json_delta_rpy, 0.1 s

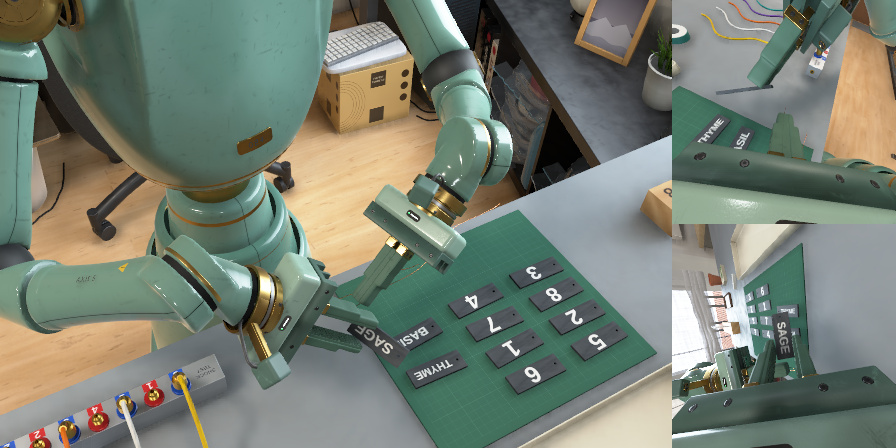R 505 -102 82, 36 71 -61, 0 -65 -76, 24. L 462 -53 64, 6 -81 -58, -100 -8 1, 0. Camera 840 -399 744, -53 42 -74, 62 78 0

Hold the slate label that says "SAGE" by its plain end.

{"right": {"position": {"x": -7.0, "y": -1.3, "z": 1.4}, "rotation": {"roll": 1.6, "pitch": 2.8, "yaw": -2.4}, "grip": 0.00}, "left": {"position": {"x": 1.9, "y": 1.4, "z": 0.8}, "rotation": {"roll": 0.0, "pitch": 0.1, "yaw": -1.6}}}
